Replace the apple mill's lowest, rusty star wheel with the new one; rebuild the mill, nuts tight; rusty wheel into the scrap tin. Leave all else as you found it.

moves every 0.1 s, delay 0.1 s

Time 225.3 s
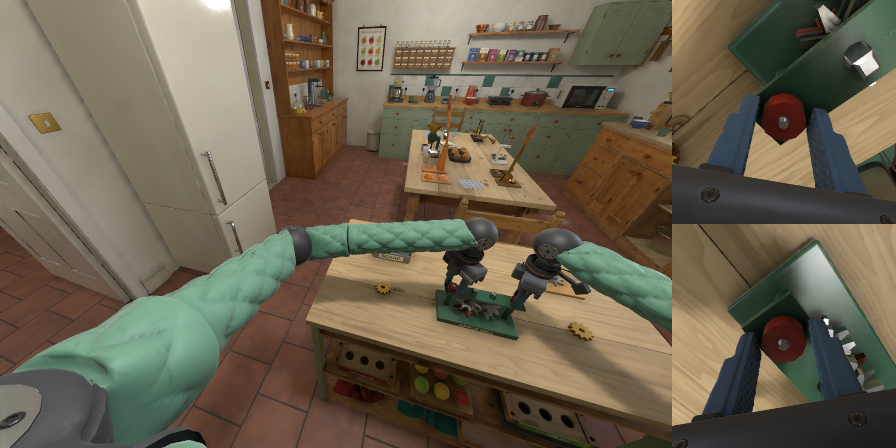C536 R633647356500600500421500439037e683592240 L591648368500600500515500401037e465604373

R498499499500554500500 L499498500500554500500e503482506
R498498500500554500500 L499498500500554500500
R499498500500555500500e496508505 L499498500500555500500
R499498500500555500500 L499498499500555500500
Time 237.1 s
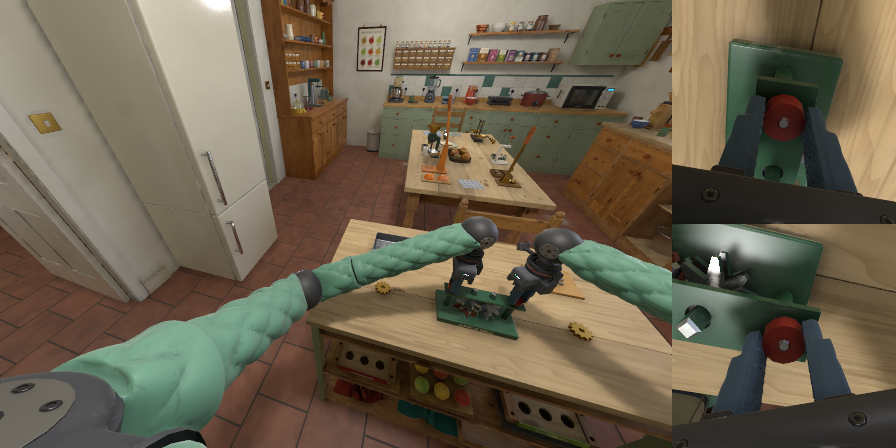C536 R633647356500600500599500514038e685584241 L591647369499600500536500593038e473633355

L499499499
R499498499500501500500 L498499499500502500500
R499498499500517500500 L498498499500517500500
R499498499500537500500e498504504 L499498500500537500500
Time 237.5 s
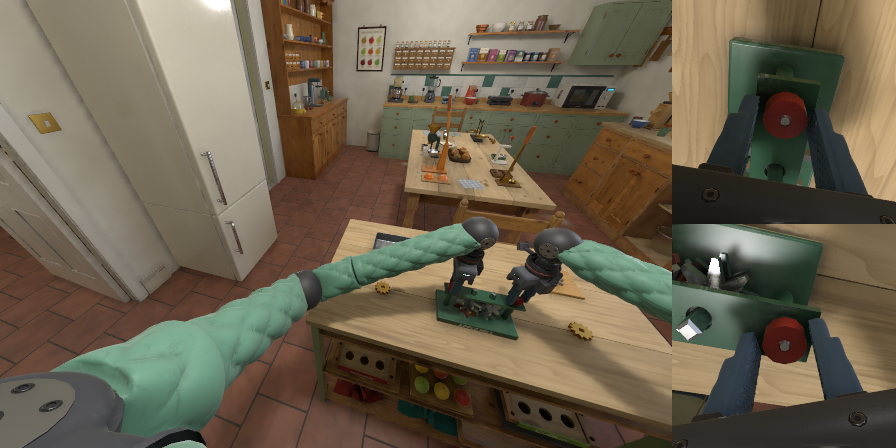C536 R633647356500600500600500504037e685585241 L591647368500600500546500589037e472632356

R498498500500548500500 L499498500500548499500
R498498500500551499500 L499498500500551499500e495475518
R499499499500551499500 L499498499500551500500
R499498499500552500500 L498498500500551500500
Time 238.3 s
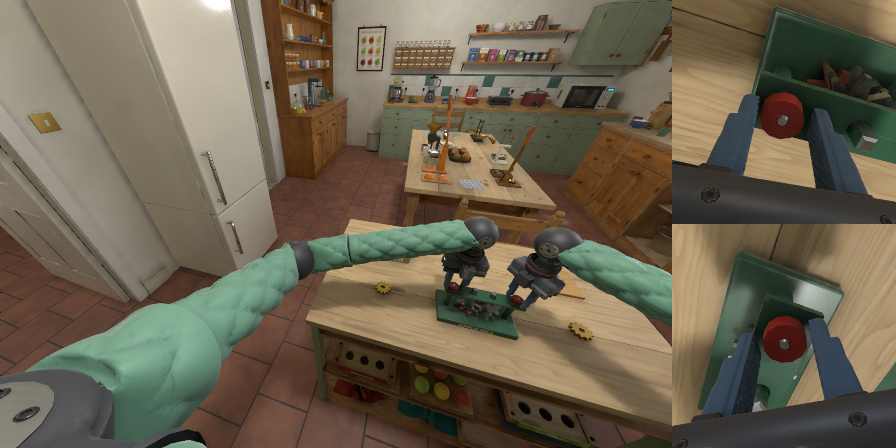C536 R633646356500600500510500401037e684588240 L591647368500600500592500460037e466613369

R499498499500550499500 L499498500500550500500
R499498500500551499500 L499498499500551500500
R498499499500551500500e497507504 L499498499500551500500
R499498499500552500500 L499498499500552500500
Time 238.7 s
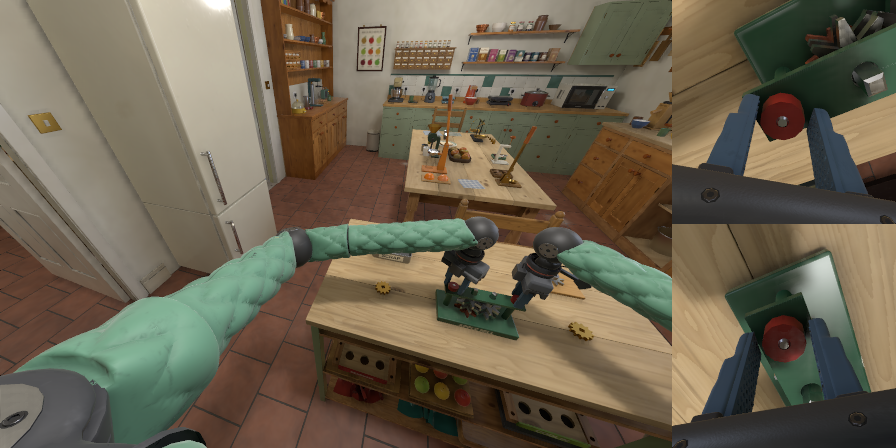C536 R633647356500600500439500421037e683591240 L591647368500600500539500408037e465605372

R499498499500550500500 L499498499500550500500e504482506
R498499499500551500500 L499498500500550500500
R498498500500552500500 L498498500500551500500
R499498500500551500500 L498498499500552500500
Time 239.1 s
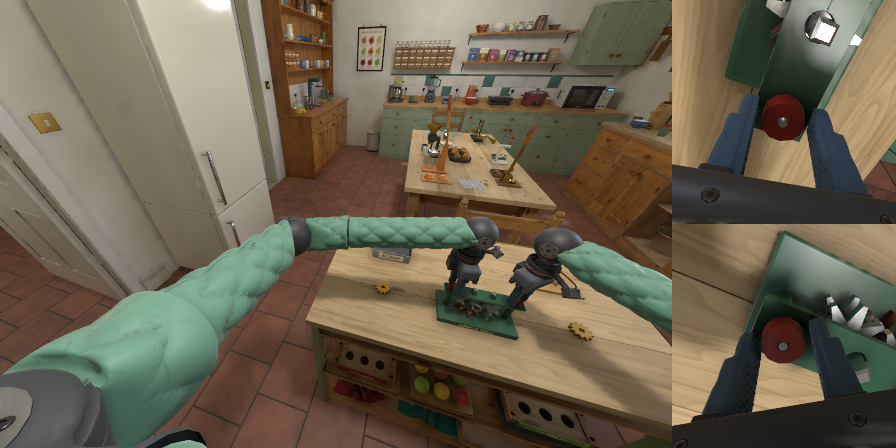C536 R633646356500600500400500494037e683594240 L591647368500600500457500410037e465597375

R499499499500551500500e496509504 L499498499500552500500
R499498499500551499500 L499498499500551500500
R499497500501551499500 L499498499500551500500
R498498499501550500500 L499498499500550500500e504486503
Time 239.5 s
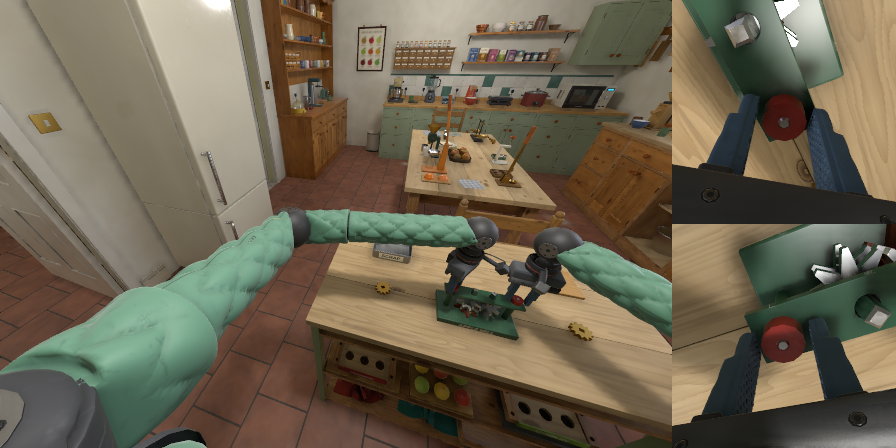C536 R633647356500600500417500556037e682597239 L591647368500600500410500456037e465592377

R499499499500535500500 L499498499500534500500
L499498499500514500500
R499499499500503500500
hold
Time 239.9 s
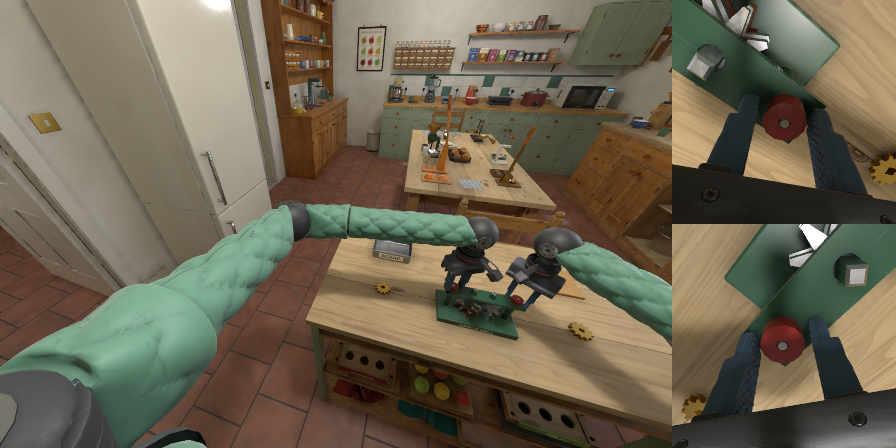C536 R633647356500600500439500579037e681599239 L591647368500600500401500485037e465588378

hold
R498498499500499500463 L498499499500500500463
hold
hold
R499498500
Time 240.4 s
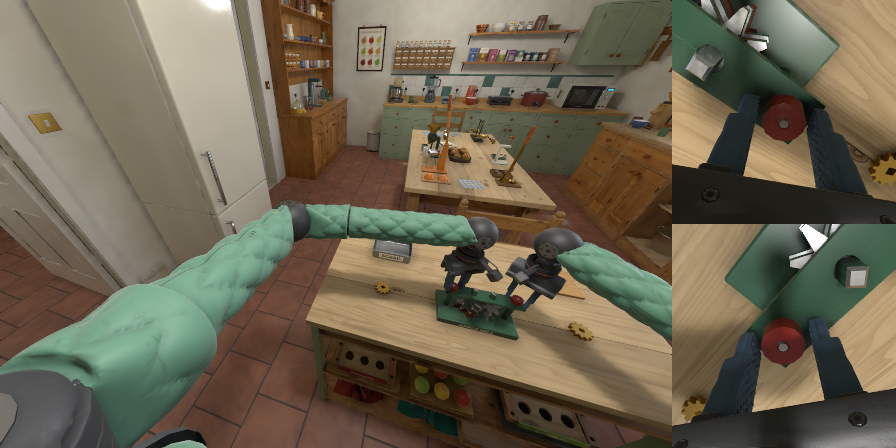C536 R633647356500600500438500579029e681599239 L591647368500600500401500485028e465589378

R499498500500499500500 L500498500500498499500
R499498500500483500500e500497505 L500498500500483499500
R499498500500463500500 L499498500500463500500
R499498500500451500500 L499498500500451500500
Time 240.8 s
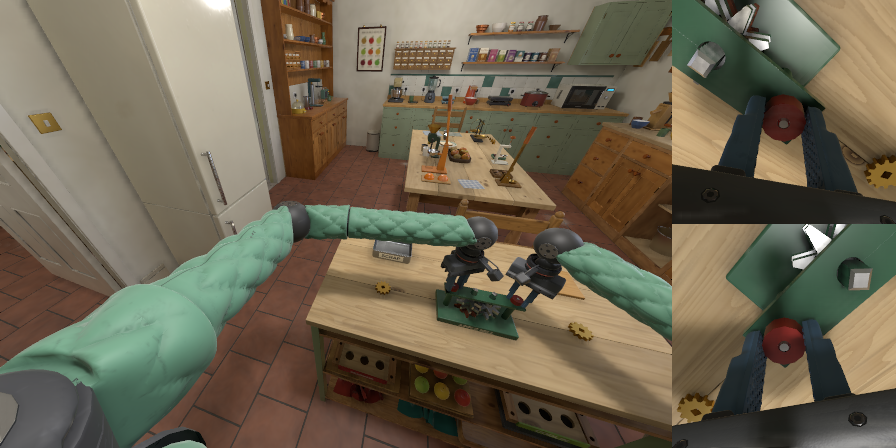C536 R633647356500600500426500567028e682597239 L591647368500600500405500469028e465591378

R499498500500448500500 L499498499500448500500
R499498500500448500500 L499498499500448500500
R498498500500449500500e501494506 L499498499500450500500e506514494
R498498500500449500500 L499498499500450500500
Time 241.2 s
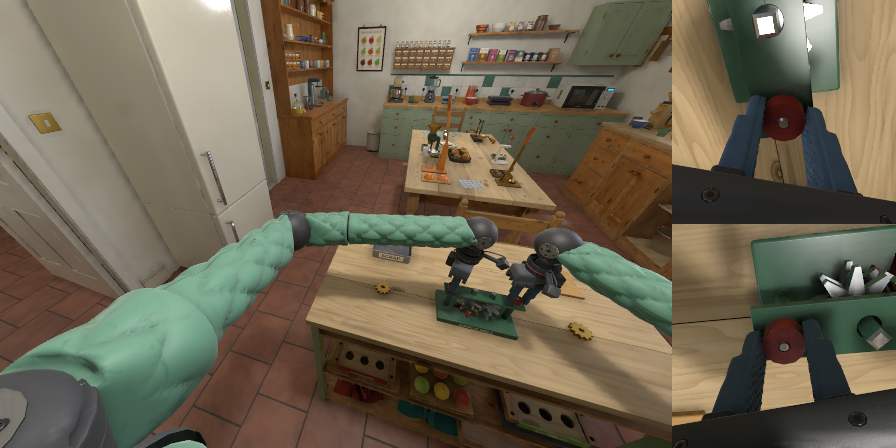C536 R633647356500600500400500497028e683594240 L591647368500600500454500411028e465597375

R498498500500450500500 L499498499500450500500
R498498500500448500500 L499498499500448500500
R498498500500448500500 L499498499500449500500e506517492
R498498500500449500500 L499498498500449500500
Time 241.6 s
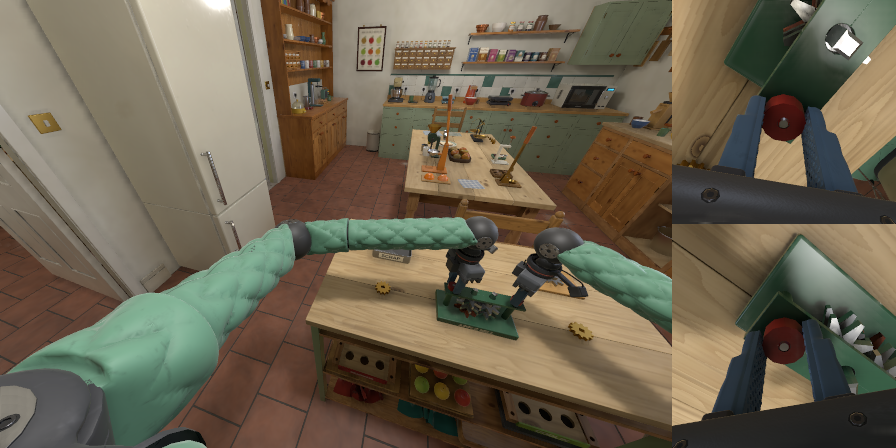C536 R633647356500600500429500430028e683591240 L591647369500600500527500404028e465604373

R498498500500448500500 L499498498500449500500
R498498500500449500500e500495506 L499498498500450500500e507518491
R497498500500449500500 L499498498500450500500
R497498500500448500500 L499498498500448500500
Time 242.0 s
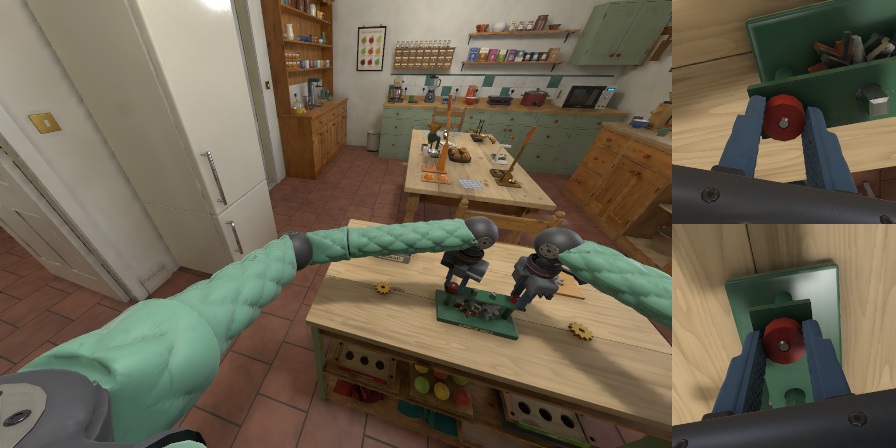C536 R633647356500600500497500400028e684588240 L591647369500600500586500449028e466612369

R497498500500449500500 L499498498500449500500
R497498500500448500500 L499498498500449499500e510520487
R497498499500449500500 L500498497500450499500
R498498499500449500500 L500498498500449499500
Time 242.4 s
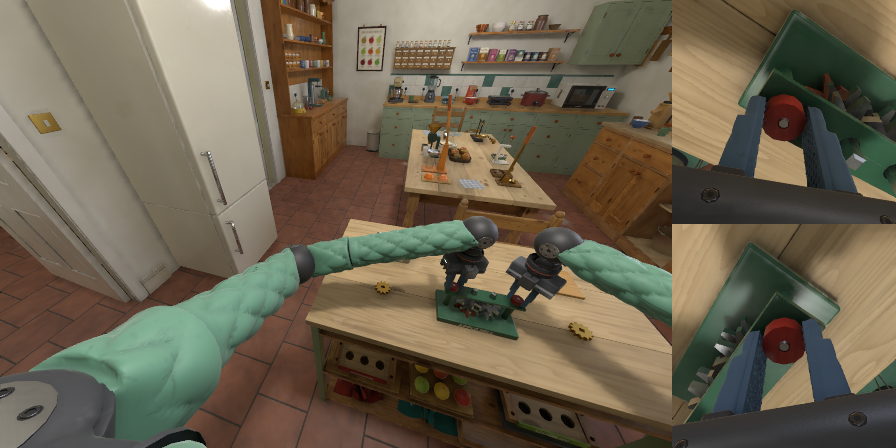C536 R633647356500600500567500426028e684587240 L591647369500600500598500522028e468621364

R498498499500448500500e500496506 L500498498500449499500e512522484
R498498499500448500500 L500498498500448499500
R498498499500450500500 L500498498500450499500
R498498499500466500500 L500498498500466499500e511514487
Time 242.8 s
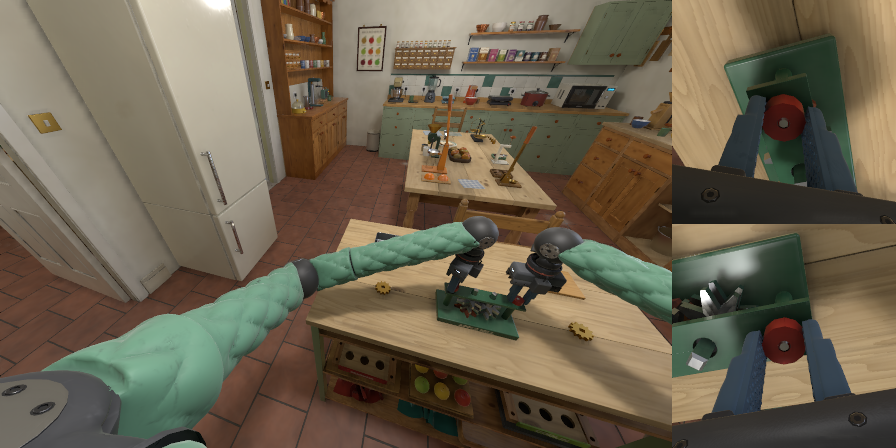C536 R633646356500600500600500492028e685584240 L591647369499600500555500583028e472631357

R498498499500486500500 L500498498500486499500
hold
hold
R498498499500500500500 L499498499500500500500
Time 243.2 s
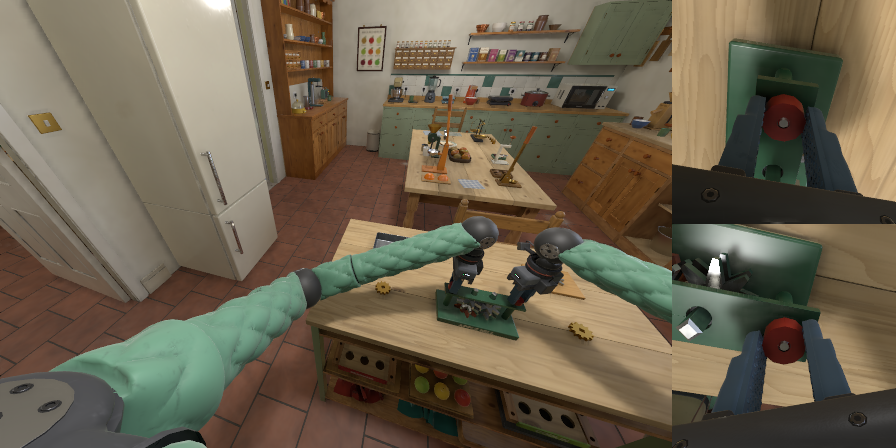C536 R633646356500600500599500514028e685584241 L591647369499600500536500593028e472632356

hold
hold
hold
L499498499500500500500
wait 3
R498498499500500500510 L499498499500500500510
R498498499500501500509 L499498499500501499509
L500498498
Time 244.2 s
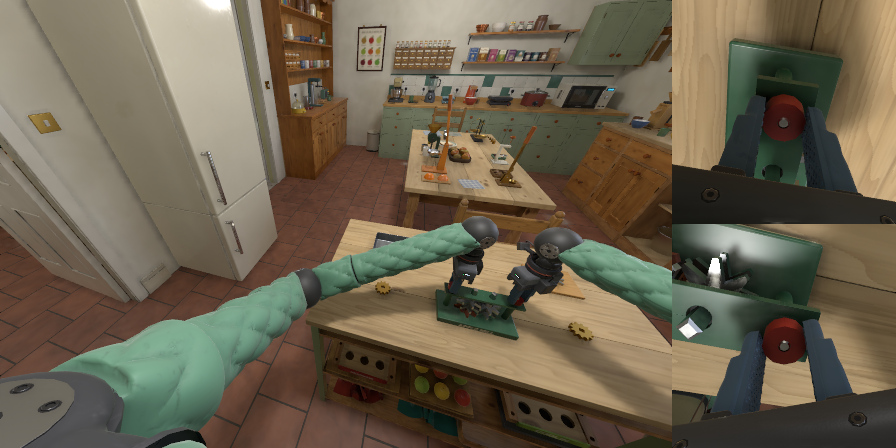C536 R633646356500600500599500514038e685584241 L591647369500600500536500593038e472632356

hold
R499498500500502500500 L500499499500503500500
R499498500500519500500 L499499500500519500500
R499498500500539500500 L499498500500539500500
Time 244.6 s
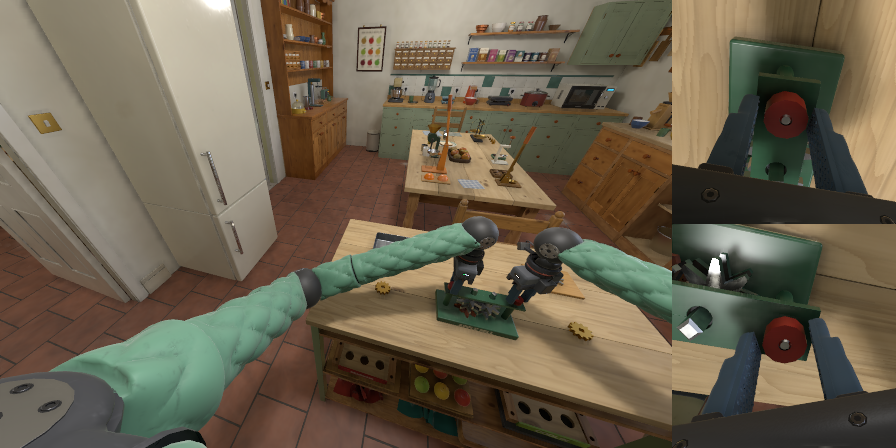C536 R633646356500600500600500502037e685584241 L591647368500600500547500588037e472631357

R499498499500549500500 L499498500500549500500e496475518
R498498499500551500500 L499498499500551500500
R498498499500551500500 L498498499500551500500
R499498499500551500500e497506505 L498498499499551500500
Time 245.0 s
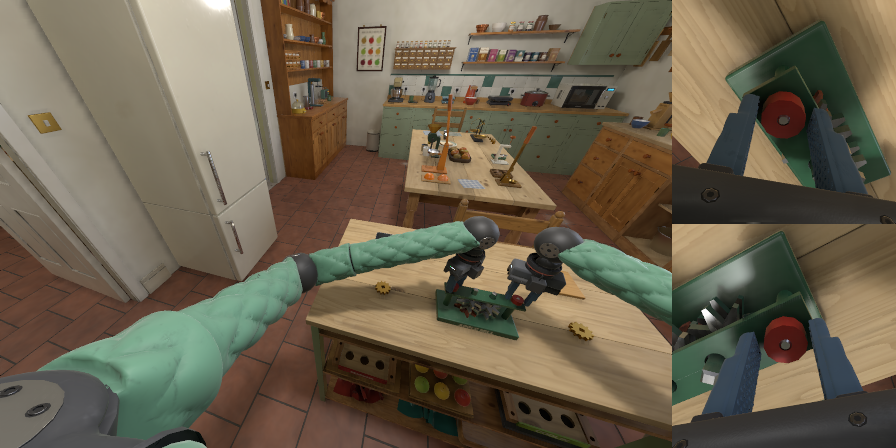C536 R633646356500600500576500435037e684587240 L591646368500600501594500534037e469621364

R499498499500552500500 L499498499499551500500
R499498499500551500500 L499498499500551499500e500477512
R499499499500551500500 L499498499500551499500
R499498500500550499500 L499498500500550500500
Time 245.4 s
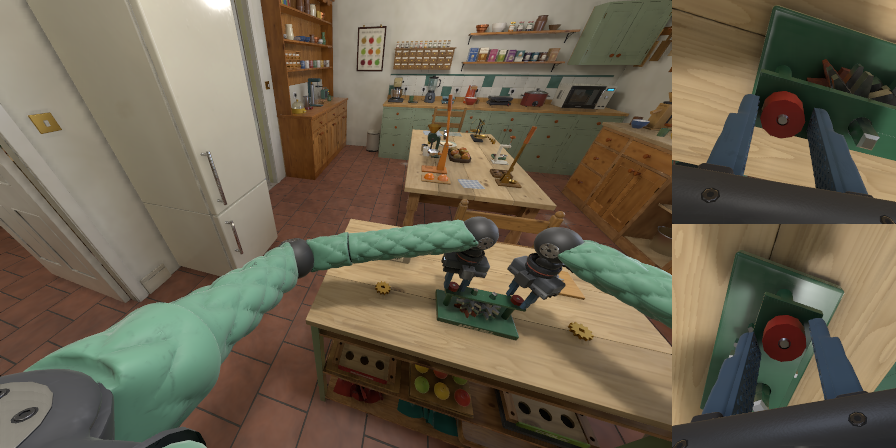C536 R633646356500600500508500400037e684589240 L591646368500600500591500459037e466612369

R499498500500550499500e497507505 L499498499500550500500
R499499499500550500500 L499498499500550500500
R499498499500551500500 L499498499500551500500
R499498499500551500500 L499498500500551500500
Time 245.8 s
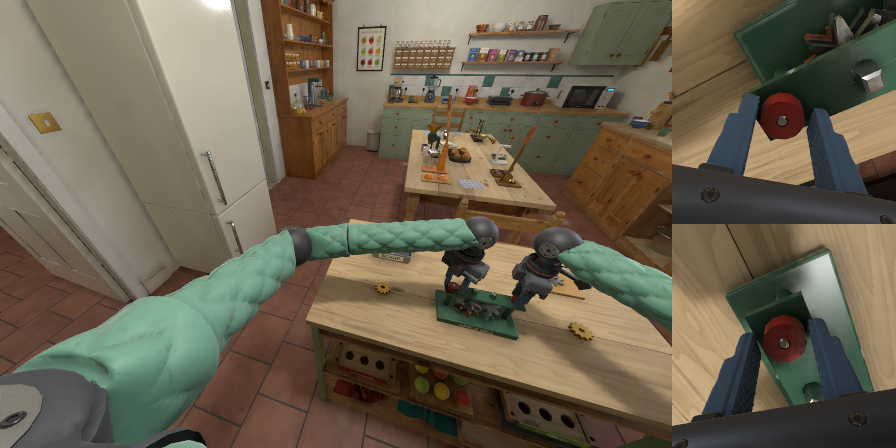C536 R633646356500600500438500421037e683592240 L591647368500600500538500408037e465604373

R498498499500552500500e497508504 L498498500500552500500e503482506
R498499499500552500500 L498498499500552500500
R499498500500551500500 L499498499500551500500
R499498499500550500500 L499499499500550500500
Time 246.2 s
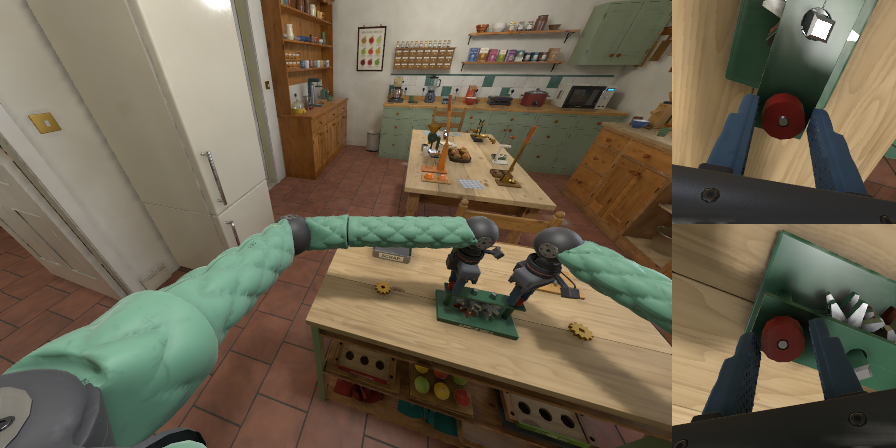C536 R633646356500600500401500487037e683594240 L591647368500600500463500407037e465597375

R499498499500550500500 L499498500500550500500
R498499499501551500500e497508504 L499498499500551500500e505486503
R499499499500550500500 L499498499500550500500
R499498499500548500500 L499498499500548500500
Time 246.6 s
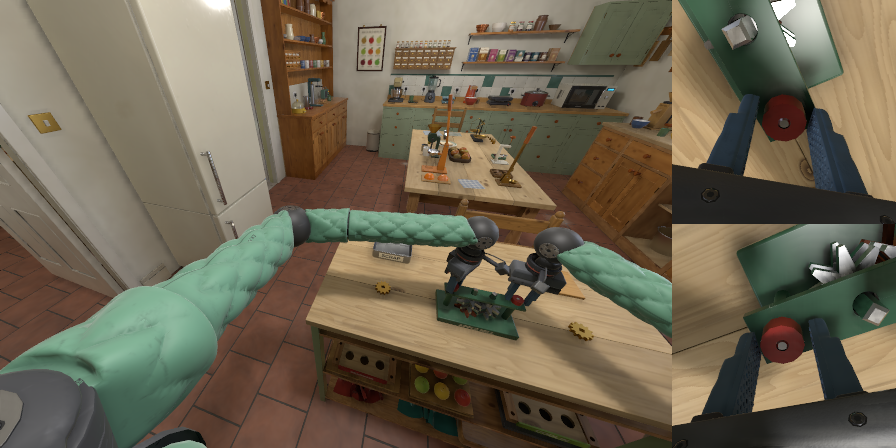C536 R633646356500600500419500558037e682597239 L591646368500600500409500458037e465590377

R498498500500532500500 L499498499500532500500
R499498500500512499500 L498498499500512500500
R499498499
R499498499500500500500
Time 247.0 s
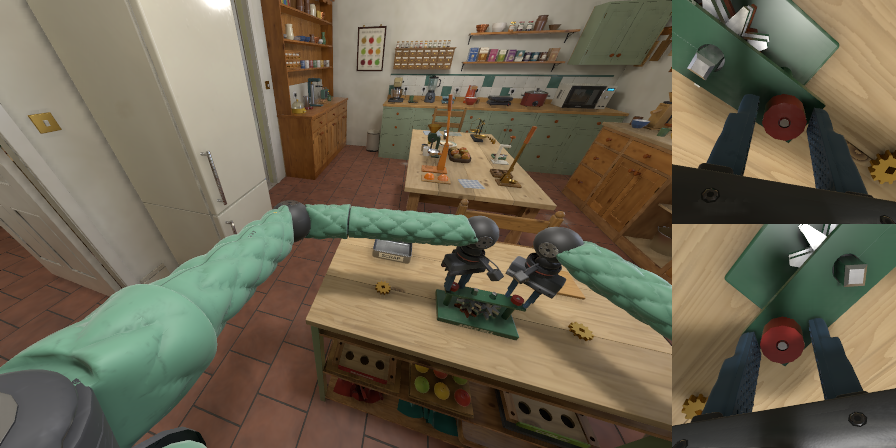C536 R633646356500600500439500579037e681599239 L591646368500600500401499485037e465589378

R499498499500500500463 L499498500500500499463
hold
hold
hold
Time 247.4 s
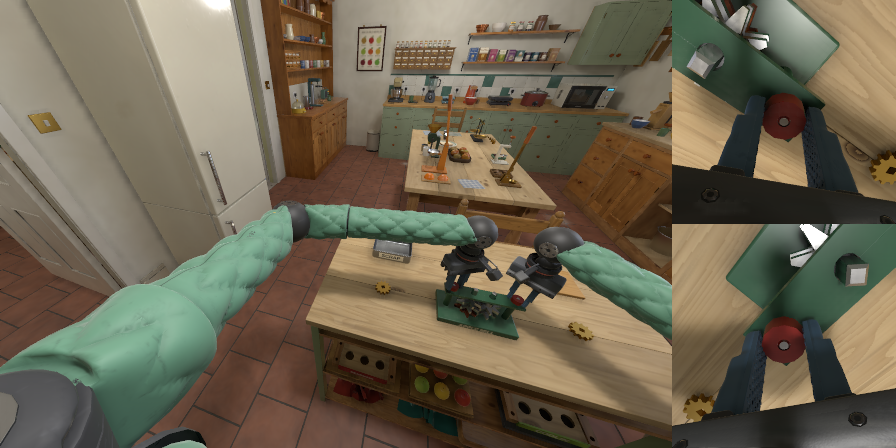C536 R633646356500600500439500579028e681599239 L591646369500600500401500486028e465589378

R498498500500497500500 L500499499500497500500
R498498500500481500500 L500499499500481500500e505503498
R498498500500461500500 L500499499500461500500
R498498500500451500500 L499499499500451500500
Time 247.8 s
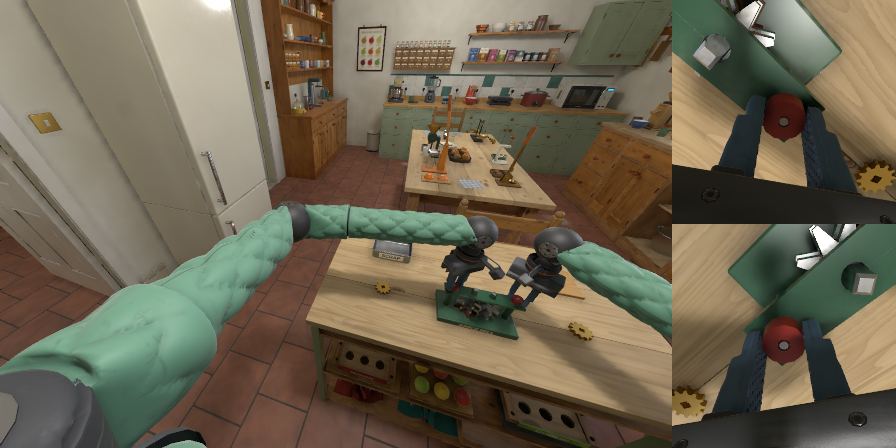C536 R633646356500600500419500558028e682598240 L591646369500600500409500458028e465590378

R498498500500449500500e501494505 L499499499500449500500
R498498500500449500500 L499498499500450500500
R498498500500448500500 L499498499500448500500
R498498500500450500500 L499498499500449500500
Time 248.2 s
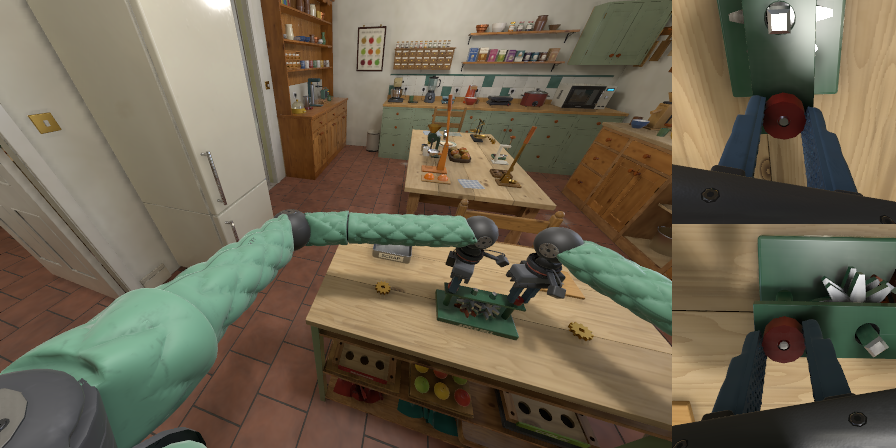C536 R633646356500600500401500487028e683594240 L591646369500600500463500407028e465597376

R498498500500448500500 L499498499500449500500e506516493
R498498500500449500500 L499498499500449500500
R498498500500448500500 L499498499500448499500
R498498500500449500500e500494506 L499498498500449499500e506518492
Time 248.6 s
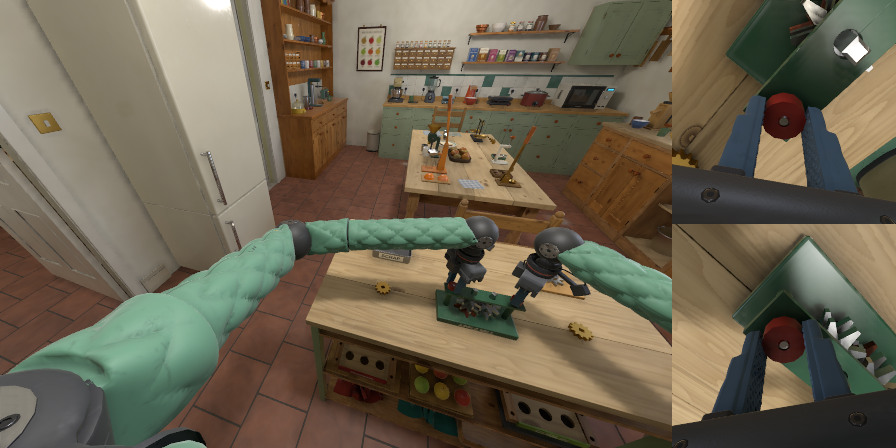C536 R633646356500600500438500422028e683592240 L591646369500600500538500408028e465604373

R498498500500449500500 L499498498500450500500
R498498500500448500500 L499498498500448500500
R498498500500449500500 L499498498500449499500
R498498500500448500500 L499498498500449499500e508520489
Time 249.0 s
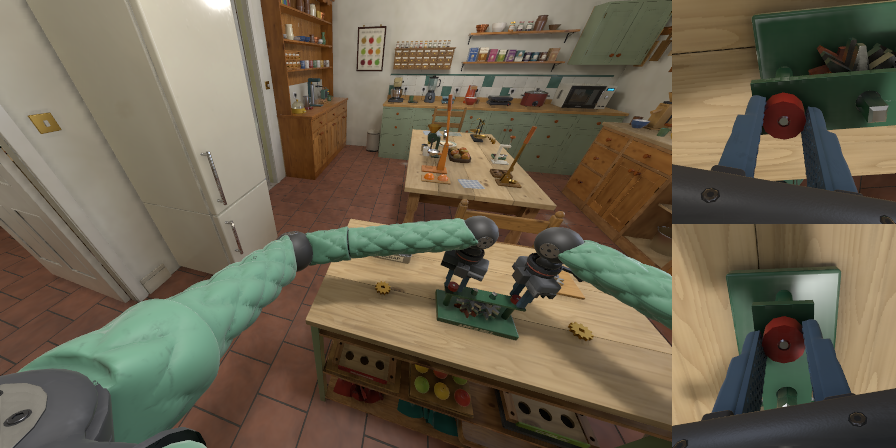C536 R633646356500600500509500400028e684589240 L591646369500600500592500460028e466612369

R498498500500449500500 L499498498500450500500
R498498500500449500500 L500498498499449499500
R498498500500448500500e500495507 L500498498499448499500e510522486
R498498500500448500500 L500498498500448499500
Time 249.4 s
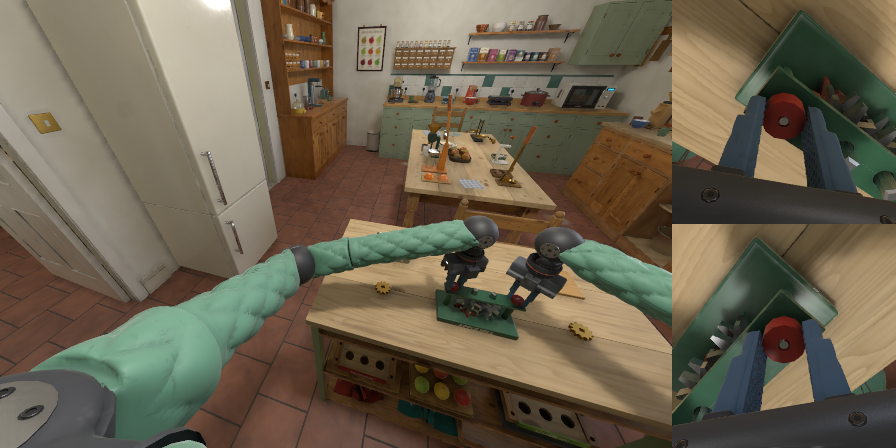C536 R633646356500600500575500433028e685586240 L591646369500600500594500533028e468620364

R498498500500448500500 L500498498500448499500
R498498500500449500500 L500498498500449499500e512522483
R498498500500451499500 L500498498500452499500
R498498500500468499500 L500498499500469499500
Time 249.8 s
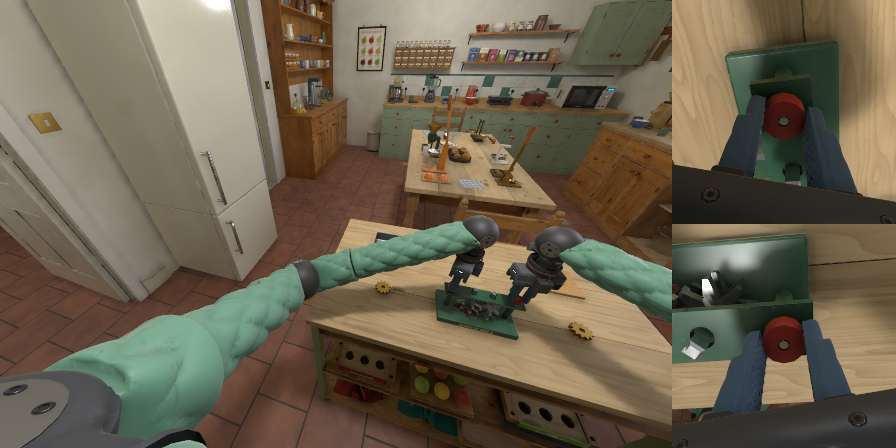C536 R633646356500600500600500503028e685584241 L591646369499600500546500589028e471630358

R498498500500487500500
L500499499500498499500
hold
R498498500500500500510 L500499499500500499510
R498498500500500500509 L500499499500500499509
